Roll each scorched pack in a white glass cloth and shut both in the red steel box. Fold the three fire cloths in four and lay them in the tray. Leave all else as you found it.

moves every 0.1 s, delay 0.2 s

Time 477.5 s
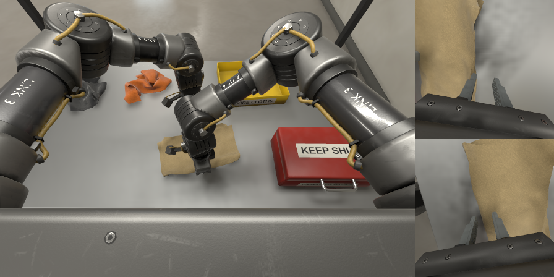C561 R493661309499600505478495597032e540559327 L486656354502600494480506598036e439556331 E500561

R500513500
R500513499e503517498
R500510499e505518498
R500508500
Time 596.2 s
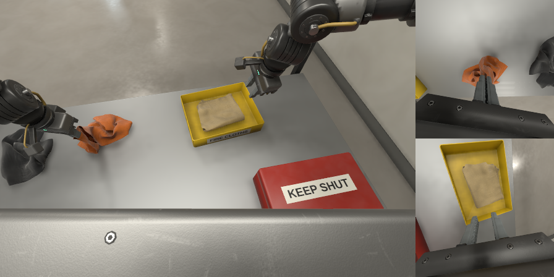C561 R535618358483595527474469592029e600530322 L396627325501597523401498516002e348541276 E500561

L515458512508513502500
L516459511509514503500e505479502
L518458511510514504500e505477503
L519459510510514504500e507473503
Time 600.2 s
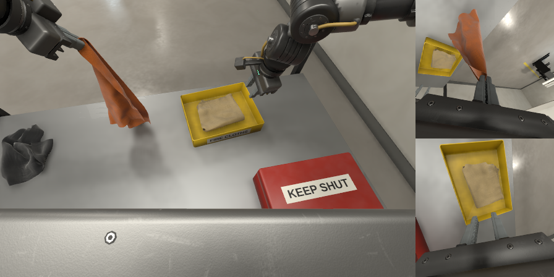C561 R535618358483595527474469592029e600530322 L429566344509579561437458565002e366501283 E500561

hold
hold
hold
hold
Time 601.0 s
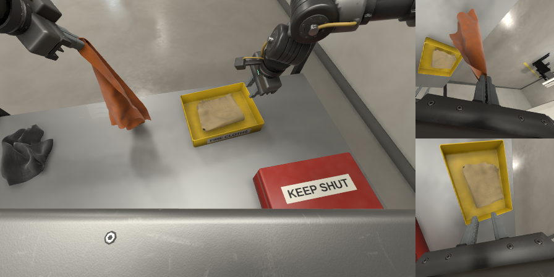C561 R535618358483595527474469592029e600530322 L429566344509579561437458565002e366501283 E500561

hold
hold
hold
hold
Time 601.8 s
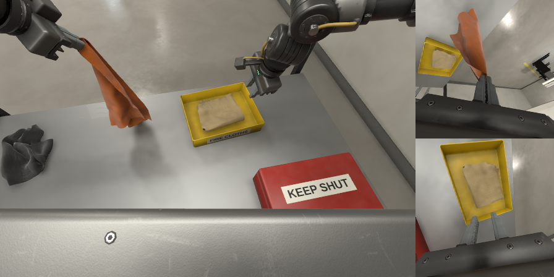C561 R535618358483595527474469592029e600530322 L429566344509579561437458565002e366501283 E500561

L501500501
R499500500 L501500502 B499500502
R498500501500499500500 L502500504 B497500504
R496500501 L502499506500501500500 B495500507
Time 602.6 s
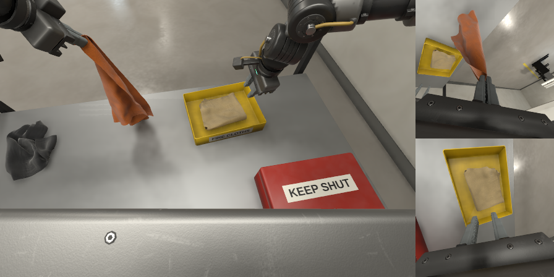C561 R533618359483595527473469591029e599530322 L430566348510579560438458566002e367502285 E500561

R496500500500499500500 L511499517501502500500 B489500514
R496500500 L513499519501503500500 B488500516
R496499500500499500500 L514500520500503500500e513498513 B487500517
R496499501 L516500522500504500500 B486500518
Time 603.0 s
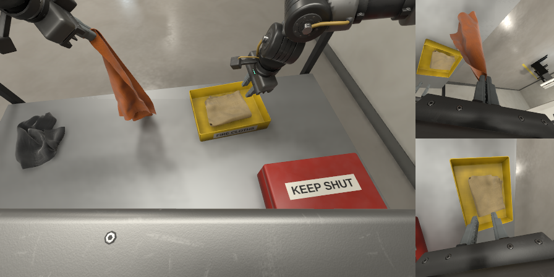C561 R532618359483595527472469591029e598530323 L434566354512579560440458568002e371502290 E500561

R497500501 L517499523501504500500 B485500519
R498500500 L519499524501504500500 B484500520
R498500500 L520499524500504500500 B484500521
R498499500500499500500 L522500525500504500500 B484500521
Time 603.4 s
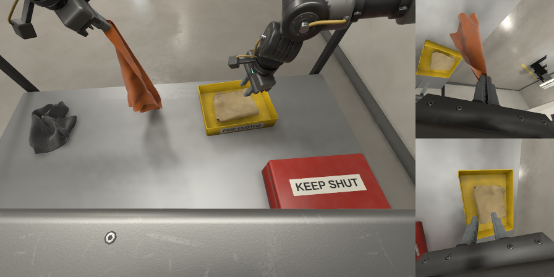C561 R531618359483595526472469591029e596530323 L441566364515579559444457571002e377502296 E500561

R498500500 L523500526501505500500 B483500522
L524500526501505500500 B483500521
L524499525501505500500 B484500522
L525499525500504500500e524499516 B484500522
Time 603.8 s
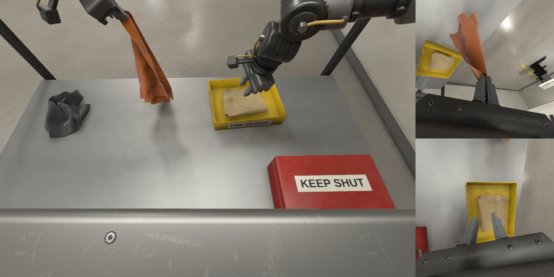C561 R530618359482595526471469591029e596530323 L450566374518579558448457574002e384503303 E500561

L526500525500504500500 B483500521
L526500524500505500500 B484500520
L527499522501505500500 B485500520
R501500500 L526499521501505500500 B485500519
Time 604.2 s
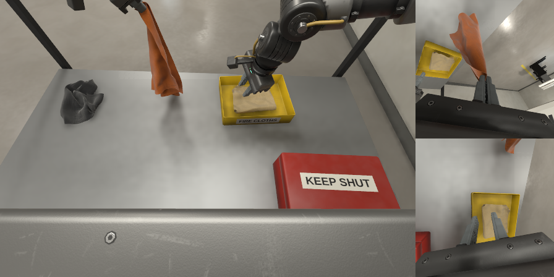C561 R530618359482595526471469591029e596530323 L460566384522580557453458577002e395503310 E500561

R502500500 L525500520500504500500 B485500518
L525500519500504500500 B486500518
R503499499500501500500 L524499517501504500500 B488500516
R503500499 L523500515501504500500 B489500514
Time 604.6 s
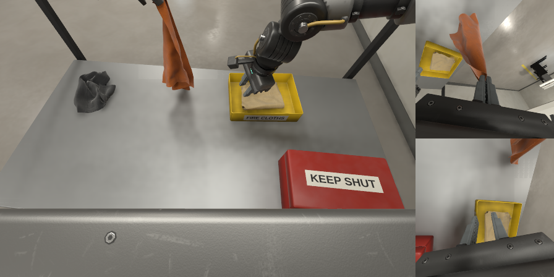C561 R530618359482595526471469591029e597530323 L470566392525579555457458580002e405504315 E500561

R504500500 L522500515500504499500 B490500513
R504500500 L521500513500503499500 B491500512
R504500499500501500500 L519500510500503500500 B492500510
R504500499 L517499508501503500500 B493500508
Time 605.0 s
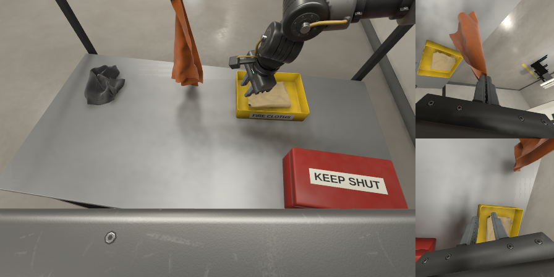C561 R532618359483595526472470591029e598530323 L479566397528579554461458582002e413506319 E500561

R505500498 L515499506 B495500506
R505500499500501500500 L512500505500502500500 B496500504
R504500499 L510500504 B498500502
R504500499500501500500 L508501502500502500500
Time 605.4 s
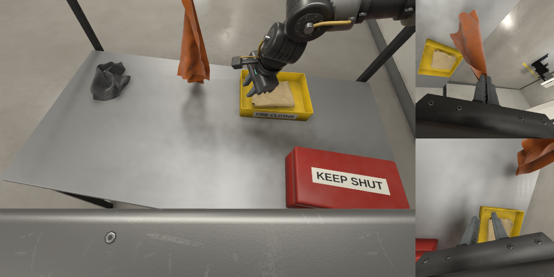C561 R533618359483595527473469591029e599530322 L485566400530579554464457583002e419507321 E500561

R504500499 L506500501
R504500499500501500500 L504500500
L502499500
hold
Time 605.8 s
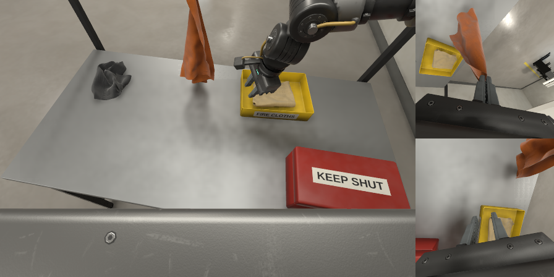C561 R535618358483595527474469592029e600530321 L487566401531579553465458584002e421507321 E500561

hold
hold
hold
hold
hold
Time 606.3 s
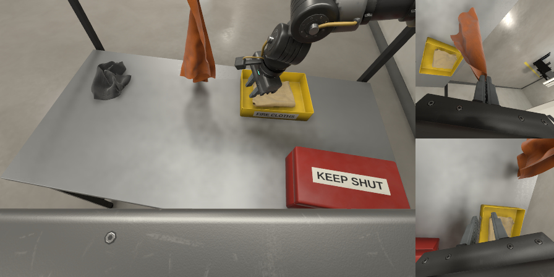C561 R535618358483595527474469592029e601530321 L487566401531579553465458584002e421507321 E500561

hold
hold
hold
hold
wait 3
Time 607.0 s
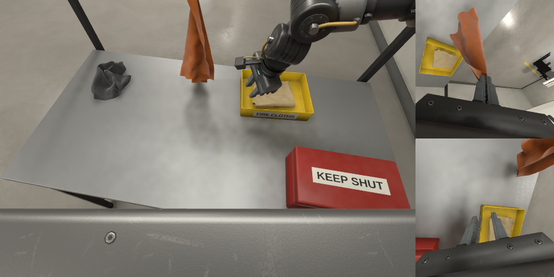C561 R535618358483595527474469592029e601530322 L487566401531579553465458584002e421507321 E500561

hold
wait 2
R500500502500501502500
R499500505500503505500
R497501510500506509500
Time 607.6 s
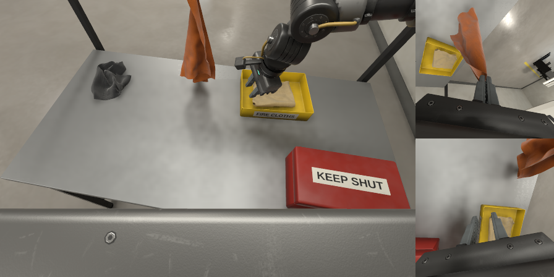C561 R535618358483595527475469592029e601531321 L487566401531579553465458584002e421507321 E500561

R495501514499508513500
R494502517499510515500
R494502517499510516503
R493502517500510516500
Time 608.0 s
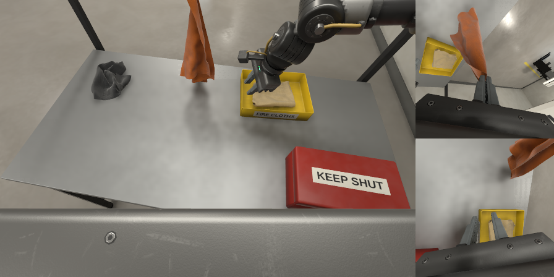C561 R533619363471592528489467594029e606536320 L487566401531579553465458584002e421507321 E500561

R492502517500510517500
R492503517499510517500
R492504516499511517500
R491504516499511516500
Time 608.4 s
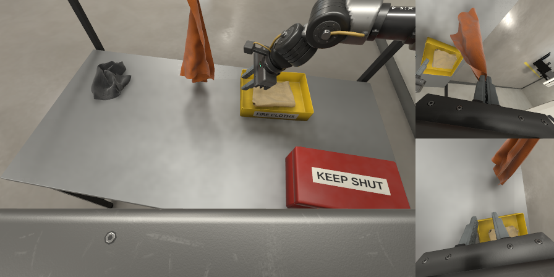C561 R530620370456584533509468594032e612545317 L487566401531579553465458584002e421507321 E500561

R491504515500510516500
R491504515500510516503e506522495
R491505514500510517500
R491505515499511517500
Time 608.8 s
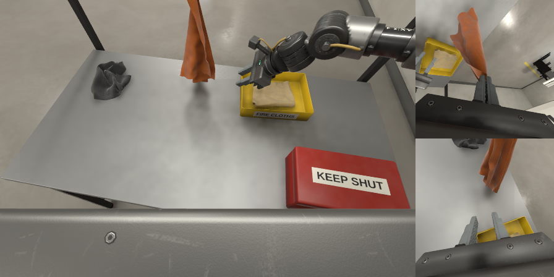C561 R527621375445575538527472592032e615552316 L487566401531579553465458584002e421507321 E500561

R490505514499510517500
R490504514500510516500
R490506513500510516500
R490506512500509514500
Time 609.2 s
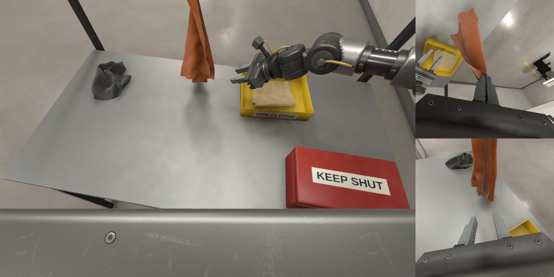C561 R523624382435560547547483587035e616565313 L487566401531579553465458584002e421507321 E500561

R490507511500508512500
R489508511500507510500
R488510511500506509503
R488511511500505508500
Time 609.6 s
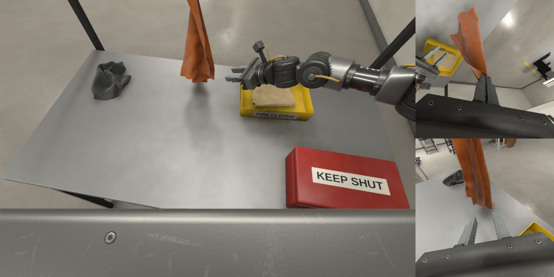C561 R519626387431549554558492581035e614574312 L487566401531579553465458584002e421507321 E500561

R488511509500504508500
R491508506500503506500
R494505504500502504500
R497502502500502502500
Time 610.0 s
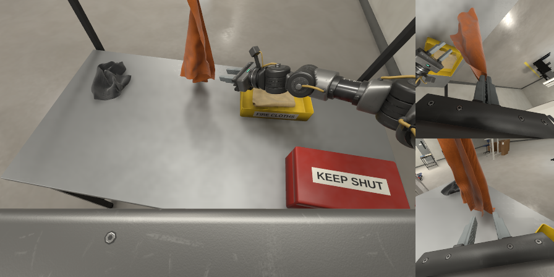C561 R515631390430542558563499577038e610582312 L487566401531579553465458584002e421507321 E500561

hold
hold
hold
hold
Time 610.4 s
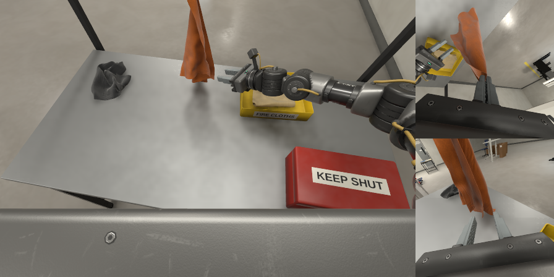C561 R514631391430540559565500576038e609583312 L487566401531579553465458584002e421507321 E500561

hold
R499501501499500499500e498496503
R496503502e495496505
R492506503498500498500
R490509505498500497500
R490510506497500496500
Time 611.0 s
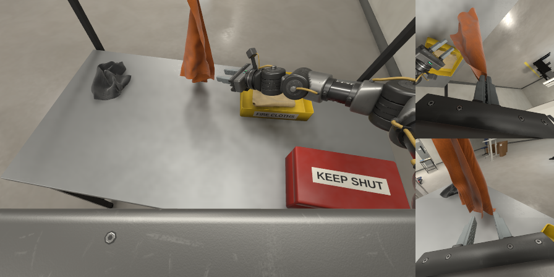C561 R513632392430542559564500576038e608582313 L487566401531579553465458584002e421507321 E500561

R489510506
R490508506498500498500
R490508506
R491506507
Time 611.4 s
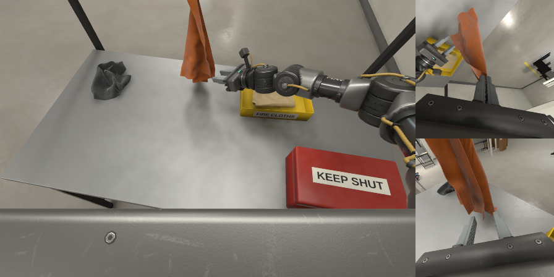C561 R508636394432547557564500576038e601582316 L487566401531579553465458584002e421507321 E500561

R491506507500500500497
R492505507
R493505506
R495503504
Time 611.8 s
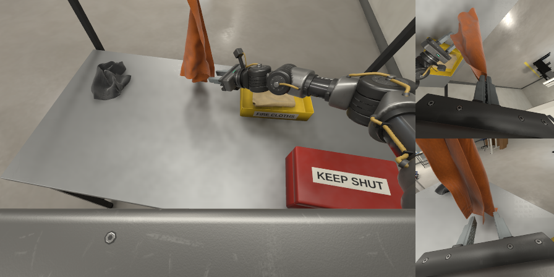C561 R505638397432547557564500577036e597583317 L487566401531579553465458584002e421507321 E500561

R497501503
hold
hold
R500500500
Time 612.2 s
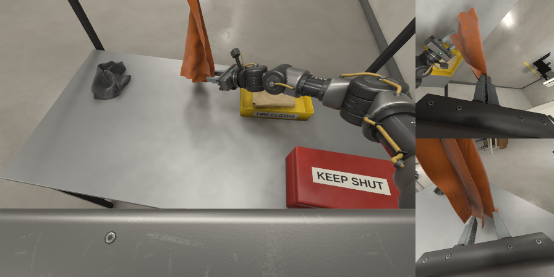C561 R503639399432547557564500577035e593584318 L487566401531579553465458584002e421507321 E500561

hold
hold
R500500499500500500489
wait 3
R500500500500500500489
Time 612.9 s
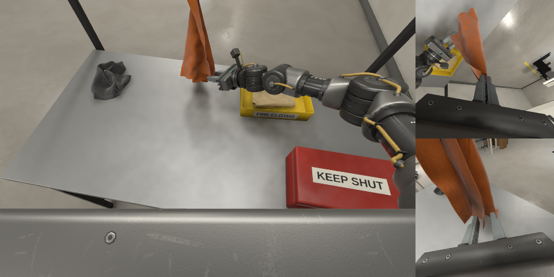C561 R503639398432547557564500577024e593584318 L487566401531579553465458584002e421507321 E500561

hold
hold
hold
R500499500500500500487
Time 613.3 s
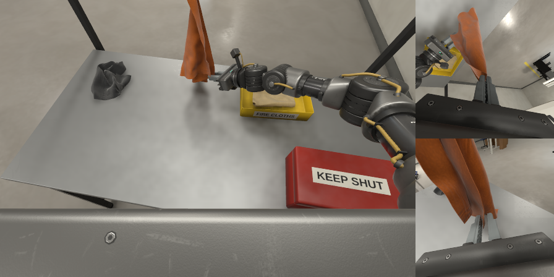C561 R503639398432547557564500577013e593584318 L487566401531579553465458584002e421507321 E500561

hold
hold
R500500500
hold
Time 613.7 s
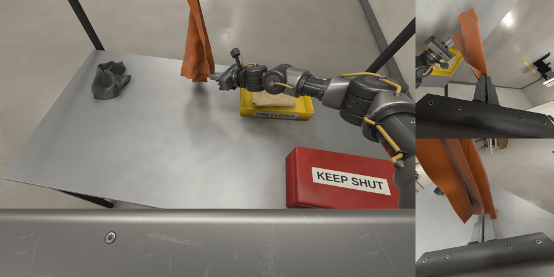C561 R503639399432547557564500577002e593584318 L487566401531579553465458584002e421507321 E500561

hold
hold
hold
hold
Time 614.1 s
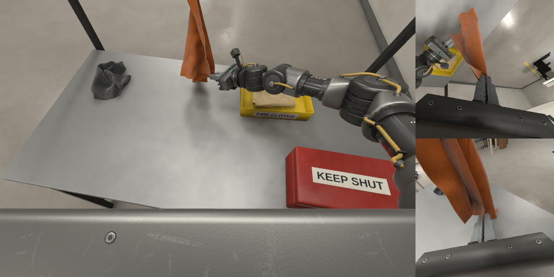C561 R503639399432547557564500577002e593584318 L487566401531579553465458584002e421507321 E500561

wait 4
R502498499501499498500 L499500498
R505495499501497496500 L498500496499499501500
R509490499502493493500 L495500491498498503500
R512485498502490491500 L493501488497497504500
R514482497502489489500 L492502485496496505500
R514481497502488488500 L492502484496496505500
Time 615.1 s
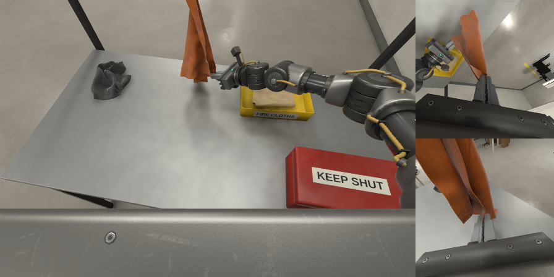C561 R506637398432550554560495580002e596579320 L486566399528581552465458584002e421506320 E500561

R514480497503488487500 L492503482496496505500
R514479497503488488500e504463508 L491504482496496505500
R512479496502488488500e502464506 L491504481496496504500
R512479497502488487500 L491504481496496504500
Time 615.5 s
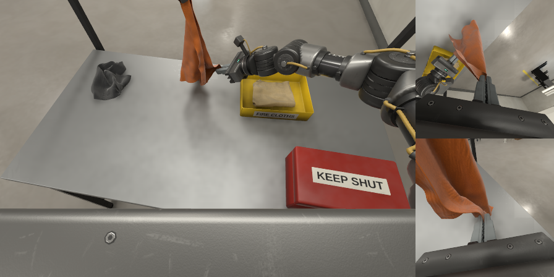C561 R511629397433559545545483588002e598566322 L483567392520585549463460584002e421503319 E500561

R512479497502488487500 L491504480496496505500
R511478497503488488500 L492505479495497505500
R511476496503488488500 L493505478496497505500
R510474495502488488500 L493506478496496505500
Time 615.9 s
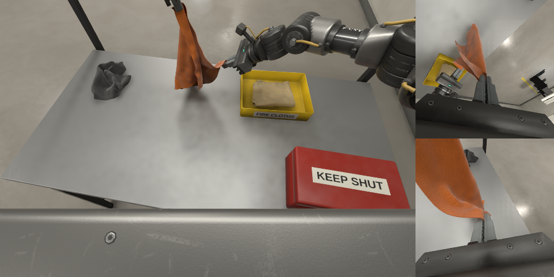C561 R516621396438569536526474593002e598553324 L479569385512588545461462584002e422501318 E500561

R510470494502488487500 L492507477496496505500
R509467492503488487500 L491509475495496505500
R509466491503488487500 L491511474496496504500e501492495
R509465490502488488500 L492512473496496504500e503488493
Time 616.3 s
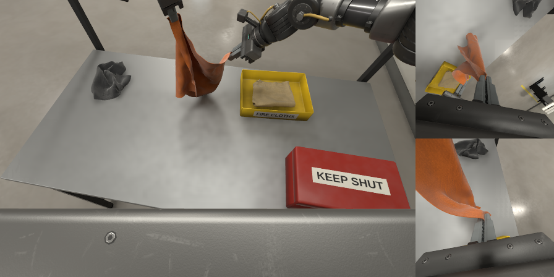C561 R520610394444578530506468595002e596540325 L476572376504591541459464584002e422499317 E500561

R509464489502488488500 L492512472496496505500e504490494
R508465487503488488500 L492512472496497505500e503494497
R507468487503488487500 L492513471496497505500e504493496
R507471487502488487500 L492512471495496504500e507490494
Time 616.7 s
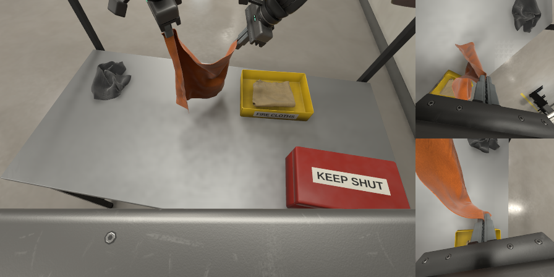C561 R524597390453585524485465593002e593525323 L473576366497593536456466583002e423495315 E500561

R506475487502488487500 L492512471495496504500e507491494
R506480487502488488500 L493510472496496504500
R506487487502489489500e487475493 L494508472496496504500
R505493487502490490500 L495507472496496503500e506493496
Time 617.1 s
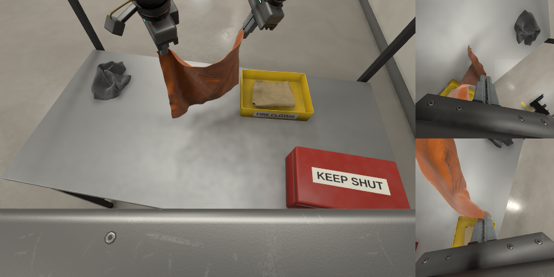C561 R527586385465591521465467587002e589512320 L470581354490595531454468583002e425492313 E500561

R504497487501492492500 L496506472496495501500e505490493
R504500486500494494500 L498506472497495500500e501491493
R503500486499495496500 L500505472497495499500e499496496
R503501485499495497500 L502505472497495498500e498498498
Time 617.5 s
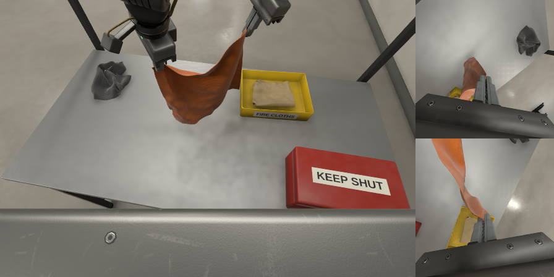C561 R528583380474595519450470581002e586506318 L468584343485596525450471581002e426489310 E500561

R503501484499495497500 L503505472497494498500
R503501483499495496500 L504505471498494498500
R502501482499495496500 L506505470498495498500
R501502482499495496500 L508504470497495498500
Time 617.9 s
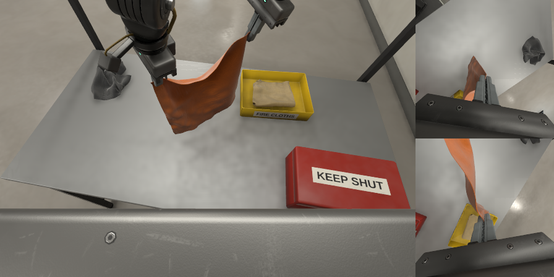C561 R530584375477596517444473579002e587505317 L469586334485597522444474579002e426488310 E500561

R501503481499495496500 L509504470497495498500
R501503481499495496500 L510504470497494498500
R501504480499495496500 L511503470497494498500
R500504480499495496500 L512503470497494498500e513496497
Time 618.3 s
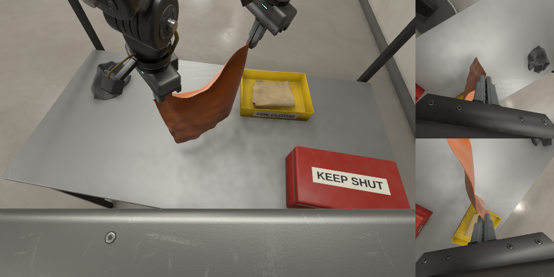C561 R530585367482597514437478574002e588502315 L472588321487598517438478575002e429488310 E500561

R500505479499495496500 L513502469498495498500
R499506478499495497500 L514502469498495498500
R499507478499496497500 L514501470497495498500
R499507480499496497500 L514501472497495498500
